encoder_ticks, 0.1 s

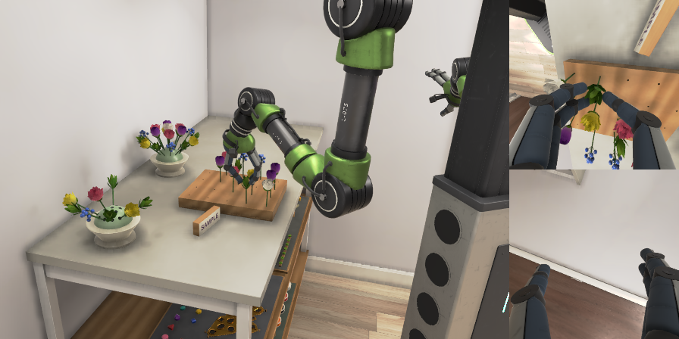R joints 17 -6 138 -13 -92 -19, 537 -381 1162, 94 -25 -22, 29 31 90, 126, tips 0 -75 146, 12 74 147, -12 74 147. L joints 17 -5 122 -14 -90 -143, 431 329 966, -1 -21 -98, 56 81 -18, 19, tips 0 21 145, 12 -19 147, -12 -12 147. Torso joints 708. Base. Camera -649 676 1471, 87 -30 -39, -31 -95 3
2243,1980,3621,1905,999,1827,126,0,-75,146,12,74,147,-12,74,147,2246,1993,3439,1892,1019,423,19,0,21,145,12,-19,147,-12,-12,147,708,0,0,2048

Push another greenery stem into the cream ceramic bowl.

2243,1980,3621,1905,999,1827,126,0,-75,146,12,74,147,-12,74,147,2246,2005,3461,1892,988,416,4,0,14,144,12,-14,145,-12,-9,145,708,0,0,2048
